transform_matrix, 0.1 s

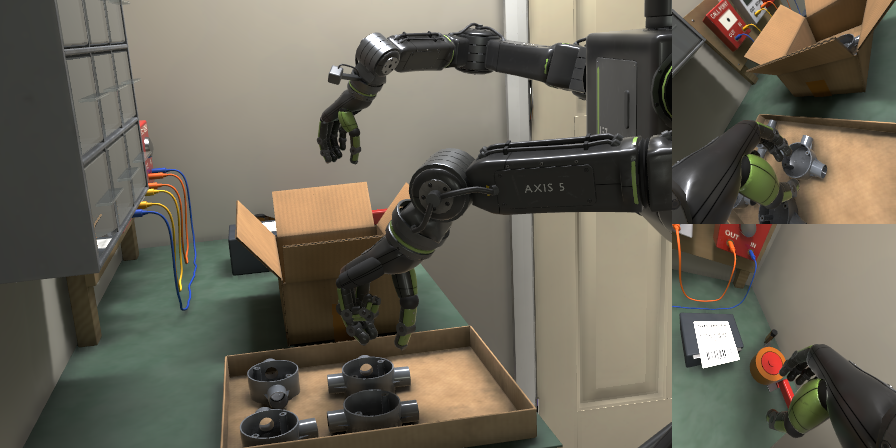R 520 -355 196, -1 1 -100, 70 -71 -1, 50, tips 15 14 124, 21 79 125, 4 79 125, -12 80 122, -28 82 109. L 504 316 83, 0 0 -100, -78 62 0, 32, tips 15 -23 124, 24 -70 125, 6 -70 125, -10 -40 66, -22 -39 59. Base. Camera 559 1201 450, -1 -97 -24, -100 3 -8
right matrix: 0.714 0.700 -0.006 0.520 0.700 -0.714 0.006 -0.355 -0.001 -0.008 -1.000 0.196; gripper: 0.050; thumb: 0.015 0.014 0.124; index: 0.021 0.079 0.125; middle: 0.004 0.079 0.125; ring: -0.012 0.080 0.122; little: -0.028 0.082 0.109
left matrix: -0.622 -0.783 0.003 0.504 -0.783 0.622 0.000 0.316 -0.002 -0.002 -1.000 0.083; gripper: 0.032; thumb: 0.015 -0.023 0.124; index: 0.024 -0.070 0.125; middle: 0.006 -0.070 0.125; ring: -0.010 -0.040 0.066; little: -0.022 -0.039 0.059
base: 0.000 0.000 0.000

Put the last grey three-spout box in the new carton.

right matrix: 0.714 0.700 -0.006 0.520 0.700 -0.714 0.005 -0.355 -0.001 -0.008 -1.000 0.196; middle: 0.004 0.080 0.125; little: -0.027 0.082 0.109
left matrix: -0.629 -0.778 0.003 0.502 -0.778 0.629 0.000 0.317 -0.002 -0.002 -1.000 0.067; gripper: 0.024; thumb: 0.015 -0.028 0.124; index: 0.024 -0.066 0.125; middle: 0.006 -0.066 0.125
